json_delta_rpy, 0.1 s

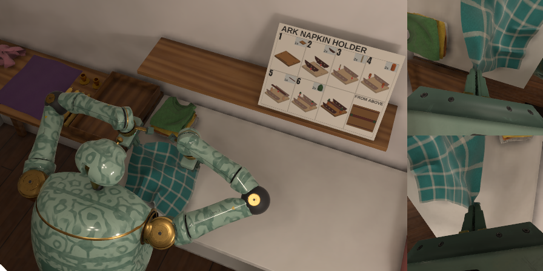R 462 -226 177, 27 -1 -96, 96 -5 27, 3. L 470 24 177, 26 -2 -96, -96 7 -26, 2. Base. Camera -498 -621 1648, 58 22 -78, 36 -93 1

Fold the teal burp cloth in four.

{"right": {"position": {"x": -2.0, "y": -1.4, "z": 11.6}, "rotation": {"roll": 0.0, "pitch": -1.4, "yaw": 0.2}, "grip": 0.05}, "left": {"position": {"x": -3.7, "y": 1.2, "z": 11.6}, "rotation": {"roll": 0.1, "pitch": -1.6, "yaw": 0.4}, "grip": 0.00}}
